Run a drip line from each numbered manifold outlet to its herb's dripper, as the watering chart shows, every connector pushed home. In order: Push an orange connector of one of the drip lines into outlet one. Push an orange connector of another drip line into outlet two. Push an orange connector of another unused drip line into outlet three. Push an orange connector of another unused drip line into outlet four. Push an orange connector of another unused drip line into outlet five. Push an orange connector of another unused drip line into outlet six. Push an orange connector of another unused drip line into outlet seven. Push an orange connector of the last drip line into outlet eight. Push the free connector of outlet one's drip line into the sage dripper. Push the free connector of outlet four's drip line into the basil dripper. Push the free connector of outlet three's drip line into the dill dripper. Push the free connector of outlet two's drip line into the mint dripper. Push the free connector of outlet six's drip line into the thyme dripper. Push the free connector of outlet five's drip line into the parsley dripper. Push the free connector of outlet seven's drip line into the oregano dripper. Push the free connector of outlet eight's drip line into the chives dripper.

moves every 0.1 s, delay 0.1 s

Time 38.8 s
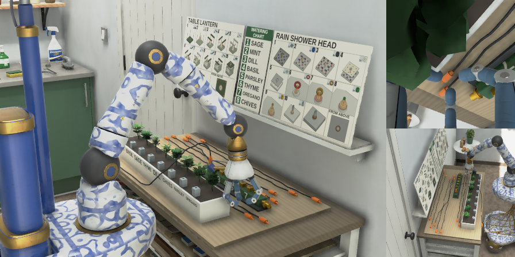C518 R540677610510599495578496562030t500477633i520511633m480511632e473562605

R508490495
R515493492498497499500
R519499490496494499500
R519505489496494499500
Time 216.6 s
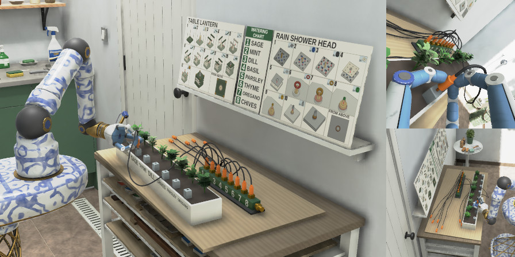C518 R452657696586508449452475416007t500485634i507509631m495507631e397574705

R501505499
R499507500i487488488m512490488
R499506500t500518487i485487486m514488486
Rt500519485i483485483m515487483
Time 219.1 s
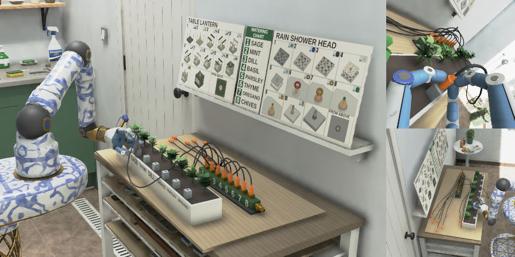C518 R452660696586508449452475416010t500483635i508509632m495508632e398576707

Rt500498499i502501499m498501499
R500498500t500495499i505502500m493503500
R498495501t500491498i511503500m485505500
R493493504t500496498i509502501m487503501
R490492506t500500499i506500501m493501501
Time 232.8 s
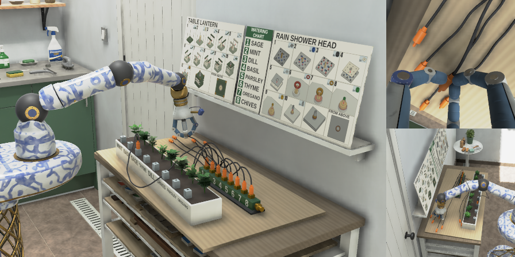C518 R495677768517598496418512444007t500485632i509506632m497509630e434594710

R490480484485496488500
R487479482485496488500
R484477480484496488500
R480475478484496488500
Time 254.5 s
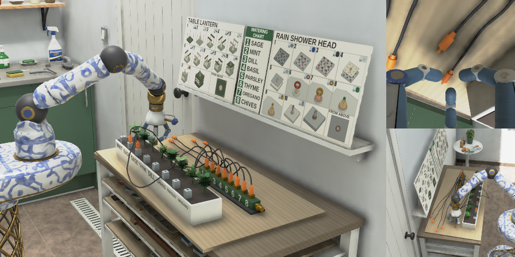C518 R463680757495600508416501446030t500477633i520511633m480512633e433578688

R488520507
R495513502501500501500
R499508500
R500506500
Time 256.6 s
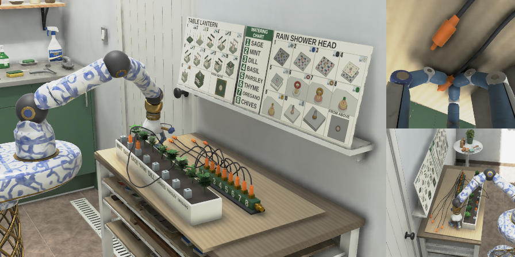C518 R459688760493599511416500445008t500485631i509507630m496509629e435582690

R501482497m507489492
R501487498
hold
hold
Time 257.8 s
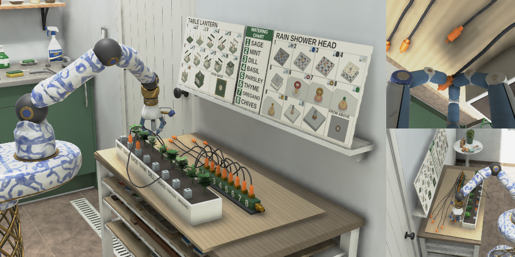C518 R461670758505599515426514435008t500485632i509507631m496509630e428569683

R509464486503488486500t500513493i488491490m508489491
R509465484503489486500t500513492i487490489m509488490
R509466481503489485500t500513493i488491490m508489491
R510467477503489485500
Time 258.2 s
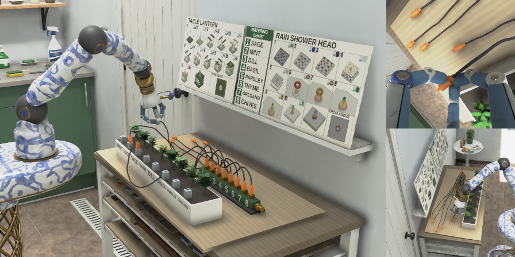C518 R466654752522595522443531424008t500485632i509507631m496509630e417558674

R509469474503490485500t500513492i487490489m509488490
R509471472502491484500t500515490i485489486m511487487
R508473469502491484500t500517489i483488484m513486485
R508476466501491484500i482487483m514485484
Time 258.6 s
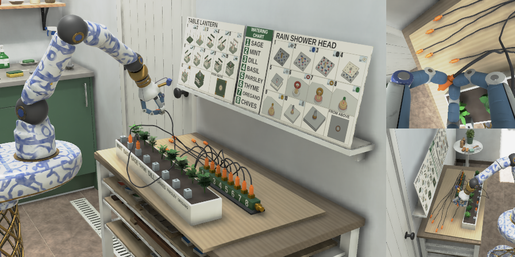C518 R470640742540587531464545418008t500486632i509507631m496509630e402548665

R508478463501492483500
R507481461501493483500
R506484459500493483500
R505486456499493482500
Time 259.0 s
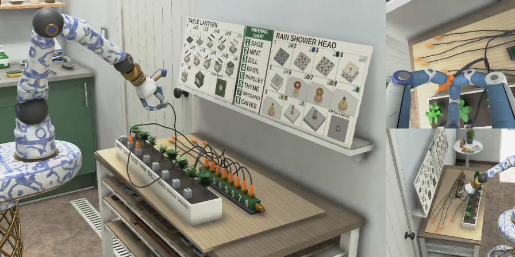C518 R473630727556574537487552416008t500486632i509507631m497509630e385543657

R504490455499494482500
R502494454498494482500e471488527
R501498453497495482500e483492526
R500500451497496482500
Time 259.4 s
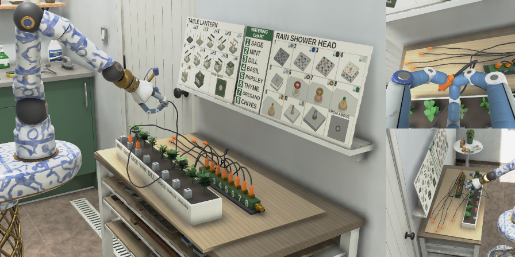C518 R475626708569559542509551414007t500486632i509507631m497509630e371539661

R499503451496496482500
R498507453494496482500
R497511456493497483500t500516490i483488485m512486486e508515453
R496515458492497483500t500513492i487490489m508488490
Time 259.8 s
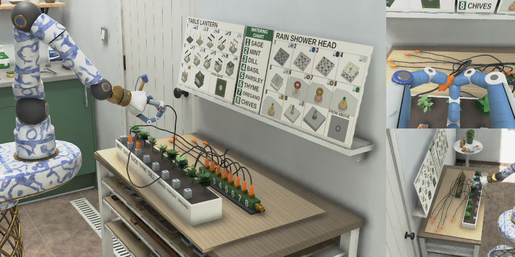C518 R475626687580542543527540412007t500486632i509507631m497509630e371539658

R496518461491497483500t500515491i485489487m510487488
R496522465490497484500t500516490i483488485m512486486
R496525470489497485500t500518488i481487482m513485484
R496527474488497486500e508535455
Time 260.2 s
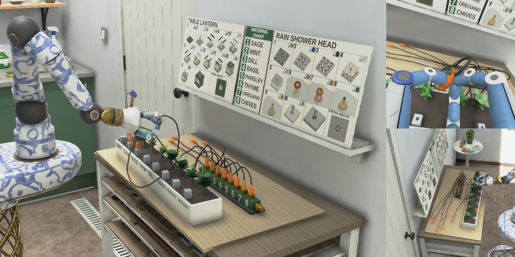C518 R473634671586527543538521410007t500486632i509507632m497509631e374549635

R497528479487498487500e508537460
R498528485487498488500
R499526492488498490500
R500521496490498493500
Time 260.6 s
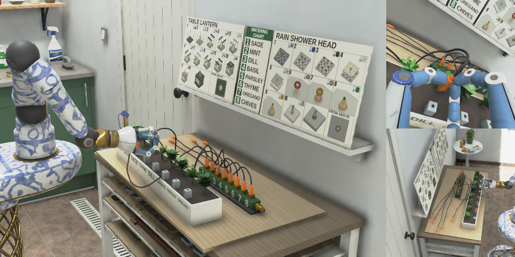C518 R472646661589517542543496410007t500486632i509507632m497509631e378565618

R500512499494499496500
hold
Rt500514491i485489487m510487488
Rt500513492i487490488m508488490
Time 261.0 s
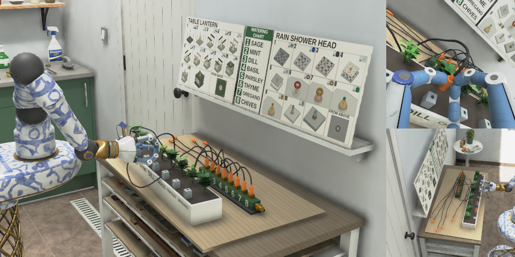C518 R472652660589515542544484412007t500486632i509507632m497509631e381571614

R500501500501499500500
R498507498503496500500
R496513496505494500500
R498512497504495500500
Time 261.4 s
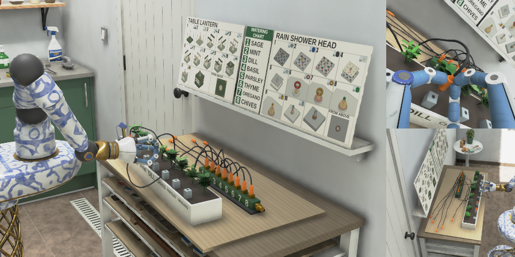C518 R471653660588514545546486413007t500486632i509507632m497509631e381573612

R502509500
R504506501
R503504500
R501505500e499508496
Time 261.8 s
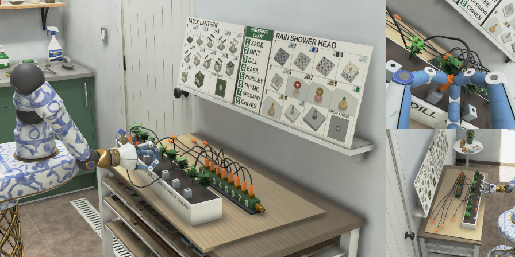C518 R471657660586512549550489414007t500486632i509507632m497509631e382578609

R500506500e499509495
R499505500t500514491i485489487m509487488e500506497
R500503500t500516490i483488485m511486487e501503499
Rt500517489i482487483m513485485e501502500
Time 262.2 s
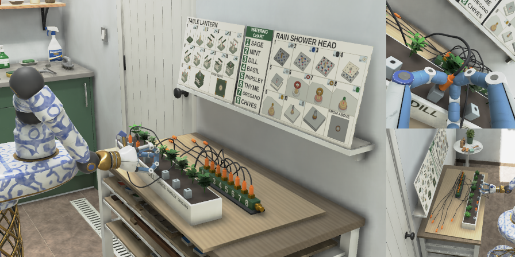C518 R471659660586512549550489414008t500486632i509507632m497509631e382581608

Rt500518488i481487482m513484484
R500502500m513484483
R500505500
R500508500
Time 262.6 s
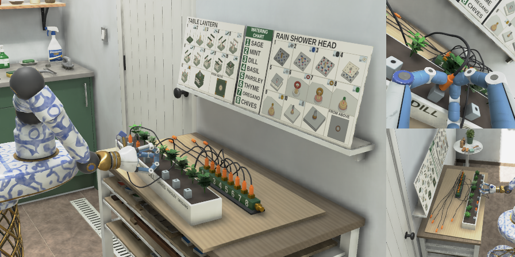C518 R471659660586512549550489414007t500486632i509507632m498509631e382581608

R500510499
R501510499
hold
hold
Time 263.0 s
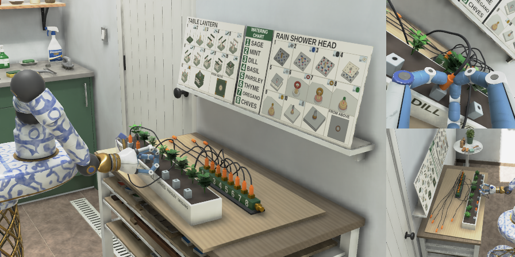C518 R471661660586512549550489414008t500486632i510507632m499509631e383583607

hold
R501503500
R501500500
R501498500
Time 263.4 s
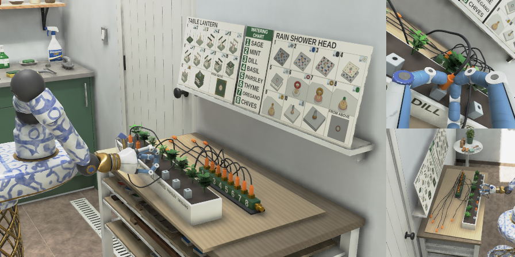C518 R471660660586512549550489414008t500486632i510507632m498509631e383582607

R501497500
R501497500500500499500
hold
R500498500
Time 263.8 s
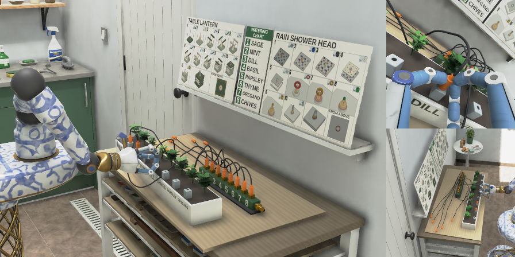C518 R471660660586512549550489414007t500486632i509507632m497509631e383581608

hold
Rm514486483
R500499500t500512492i487491488m508489489
Rt500500498i500498496m495497497
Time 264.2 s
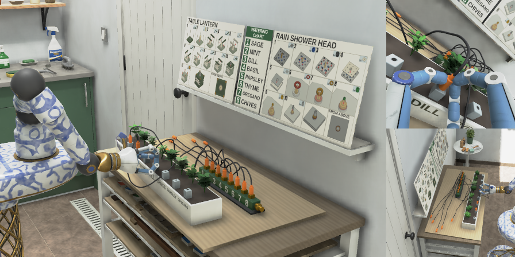C518 R471660660586512549550489414007t500486632i509507632m497509631e383582608

R500500500t500492500i510504500m485503501
Rt500491500i512505501m483504502
Rt500492501i513505503m485503503
R500500500t500497500i505502501m494501501
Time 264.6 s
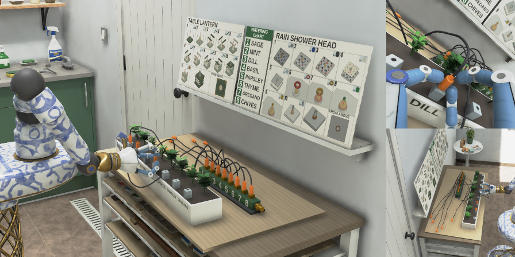C518 R471660660586512549550489414026t500478632i517510632m483511632e383582607

R499498499
R497495499t500501500i499500500m501500500
R493493497
R490490494
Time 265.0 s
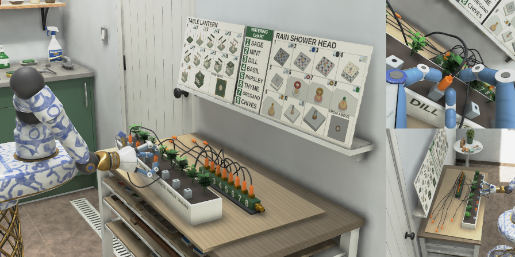C518 R471658659586512549550489414031t500477632i520512633m480512632e382580608

R491480495503499502500
R495469500506498505500
R497459507509498508500e485458529
R497453513511497510500
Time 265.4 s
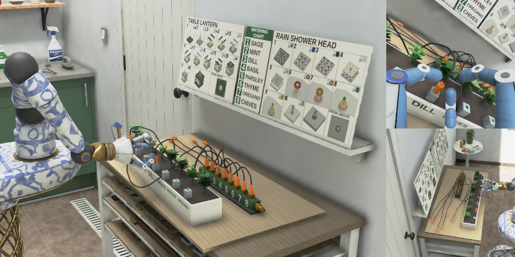C518 R467648658585514551552496414030t500477633i520512633m480512632e377571613

R497453522512497512500
R499457532511497513500
R501464541510497514500
R502471547510498516500
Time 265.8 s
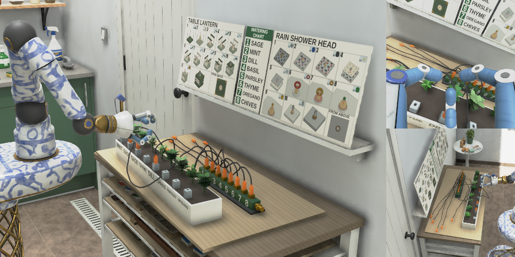C518 R466629669580521557553520418030t500477633i520512633m480512632e372550633

R503479550508499516500
R504486552507500516500
R505493553506500516500
R505499553504501517500
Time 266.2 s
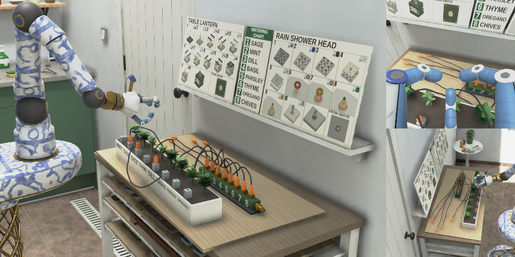C518 R468622691573533560547541422030t500477633i520512633m480512632e371539659

R505506553503502518500
R506511552502503519500e505500506
R506515548501504519500e512504489
R506518544500505518500
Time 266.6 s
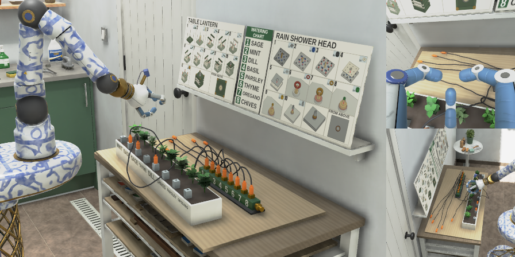C518 R470625714564549560531555422030t500477633i520512633m480512632e372537670

R506521540499506518500
R506523536498506518500
R506525531497507518500
R506527528496508517500e546521489
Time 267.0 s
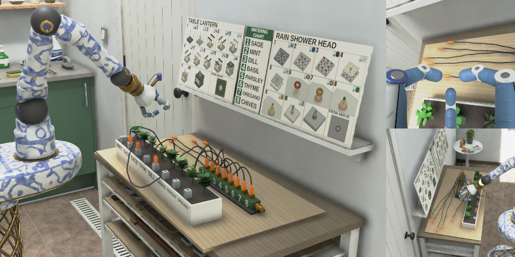C518 R473635730554565554509560420030t500477633i520512633m480512632e385542660

R505527524496510516500e542519503
R503527522496510516500e539519508
R504526517496510516500e536520509
R504526514496510516500e533520513
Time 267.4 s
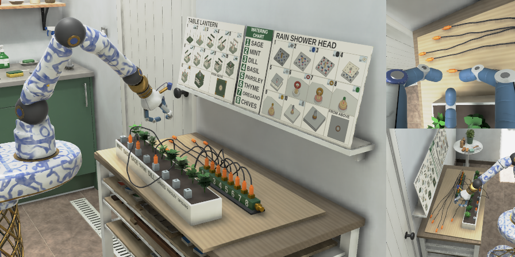C518 R474647740543579544483555418030t500477633i520512633m480512632e404551658

R503525513496511515500e530520515
R503524511496512514500e527519516
R504523509495513514500
R503522507495513514500
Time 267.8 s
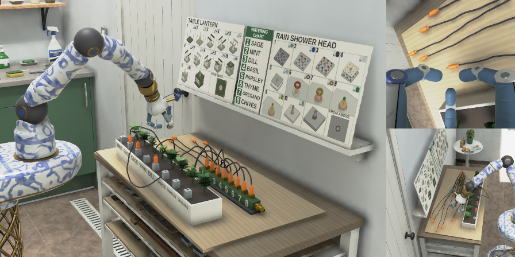C518 R476658745530589533458543420030t500477633i520512633m480512632e417560664

R503521506496514513500
R503519505496514512500
R503518504496514512500
R503518503496514512500
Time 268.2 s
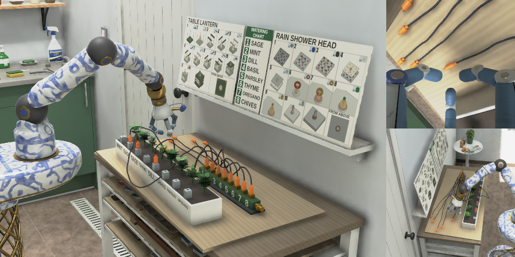C518 R477667747517596523436528429030t500477633i520512633m480512632e426568671

R502516502496515512500
R502515502496515511500
R502514502497515510500
R502513501497515510500
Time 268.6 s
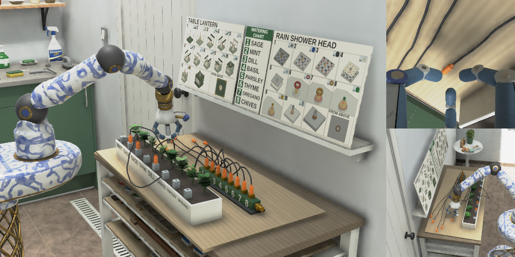C518 R477674748504599515418512444030t500477633i520512633m480512632e432576677

R501510500497513508500
R501507500497510506500
R500503500499506503500
R500501500500502501500
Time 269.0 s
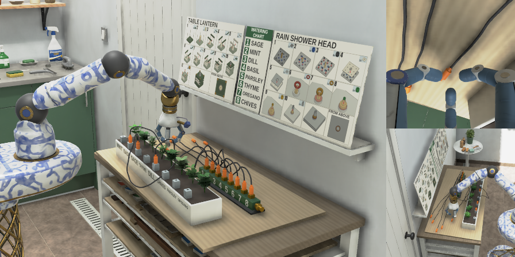C518 R477678748496599511409501459030t500477633i520512633m480512632e435581681

hold
R500500500
R499502502
R494513507
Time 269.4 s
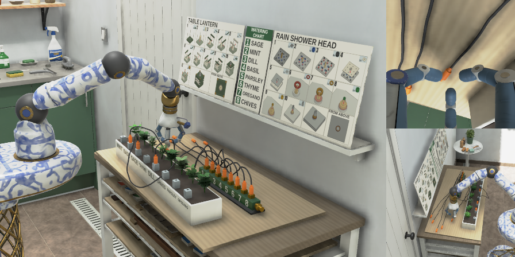C518 R477679748495599512409500459030t500477633i520512633m480512632e435582682

R489524513501499500500
R491523510
R496514504
R500507500
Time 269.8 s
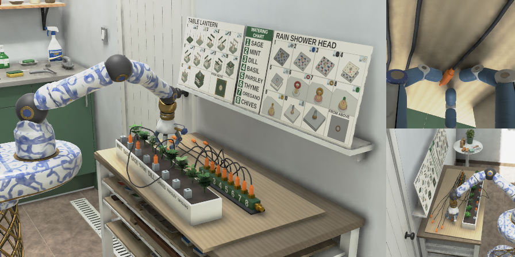C518 R474687752495599512409500458030t500477633i520512633m480512632e437585684

R500506500
hold
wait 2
Rt500505500i497498501m504497500
hold
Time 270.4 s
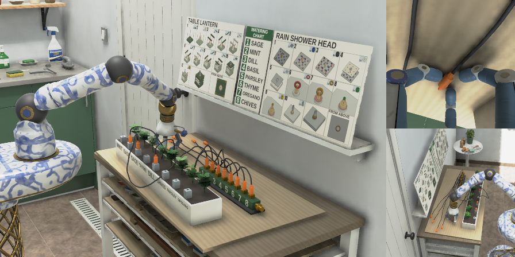C518 R474688751495599512409501458030t500477633i520511632m480512632e437586685

Rt500504500i496498501m504497500
Rt500504500i496498500m504498500
Ri496498500m504498500
R500501501t500498500i496498500m505498500
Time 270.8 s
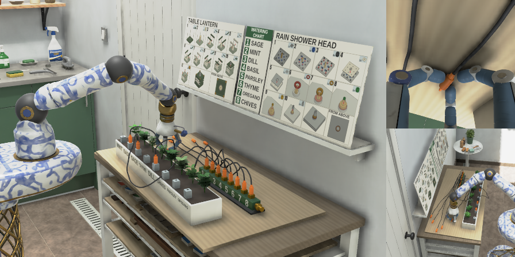C518 R474688751495599512409501458020t500482633i516510632m484509633e437586685

Ri496498501m499500500
Ri496498501
Ri496497501
Ri496497500m499500500
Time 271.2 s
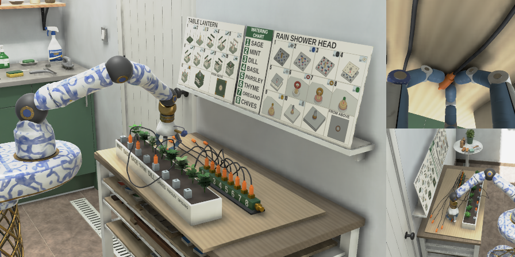C518 R474688752495599512409501458018t500481633i512508632m486508633e437586685

Ri496497500
Rt500504498i497498497m504498497
Rt500510494i490494491m513493491
Rt500516490i484490484m519490485
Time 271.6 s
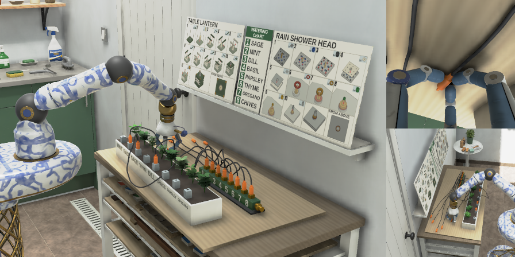C518 R474689752495599512409501458015t500481633i509506632m486508632e437586685

Rt500512493i487491488m513492490
Rt500511495i490491492m509493493
R500500500
R500501500t500511494i489491491
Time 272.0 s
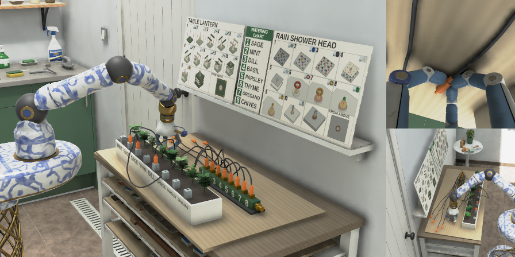C518 R474689752495599512409501458007t500484631i505506630m493507629e437587685

Rt500512494m510492492
R500501500
R500501500
Ri488490489m510491491
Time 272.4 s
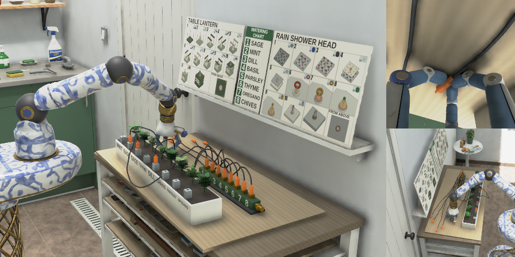C518 R474689752495599512409501458007t500484632i505506630m493507630e438587685

R500502499t500513492i486489487m512490489
Rt500515491i484488485m514489487
R500499500t500516490i483487483m516488485
R500495500
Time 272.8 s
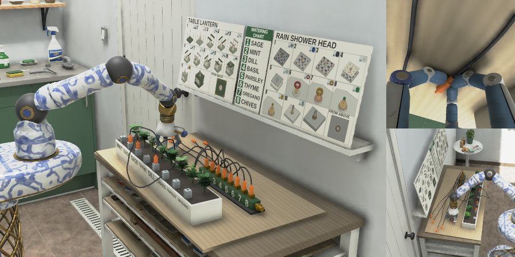C518 R474689752495599513409501458006t500485631i505506630m493507630e438587685

R500489499t500515491i484487485m514489487
R500482497t500512493i488490489m510491491
R501483497
hold
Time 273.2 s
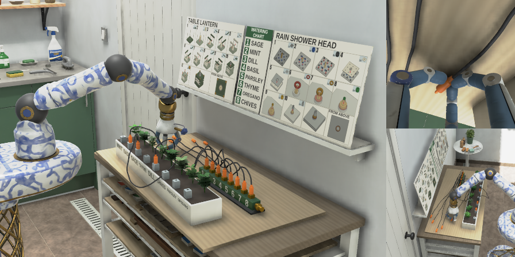C518 R474685751495599512409501458006t500485632i505506631m493507630e437584684

R500498500500500501500i488489489
hold
hold
hold
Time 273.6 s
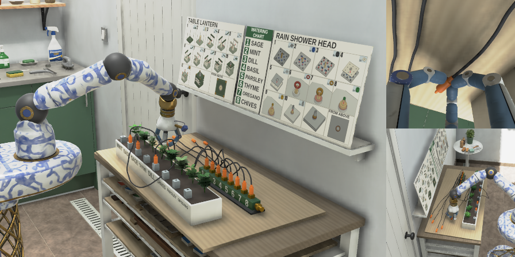C518 R474683751495599513409500458006t500484632i505506631m493507631e436583683

R500498498499501495500
R500495496498501490500
R500492495497501486500
R501490493496502484500
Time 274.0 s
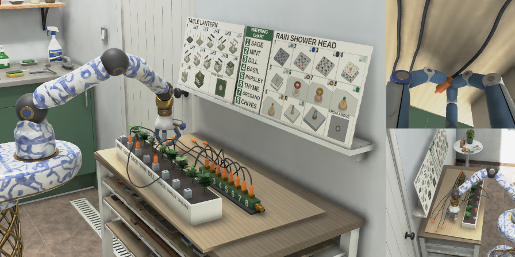C518 R475681750504599511409508459006t500484632i505506631m493507631e434580684

R500488492495502483500t500513492i487489488m512491489
R499486492494503482500
R499485491493503483500t500515490i485488485m514489487
R499483491492503484500t500516489i483487483m515488485
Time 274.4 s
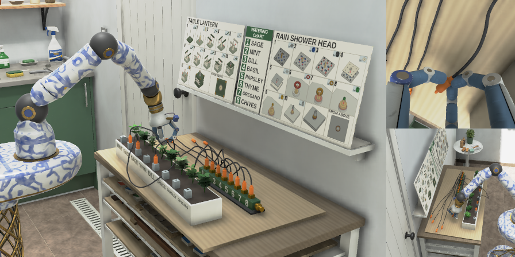C518 R476676746529596503412528461006t500484632i505506631m493507630e425567690

R499481490491503484500t500517489i483486482m516488484
R497478490490503484500
R495476490489504484500
R493474490488504485500
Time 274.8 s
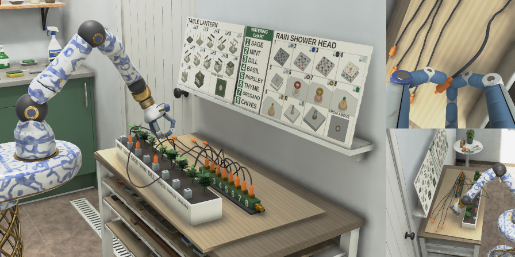C518 R475667742550586490419542460006t500485632i505506631m493507630e413557698

R491472490487504487500
R489471490486504488500
R486469492485503489500
R482469493483503490500
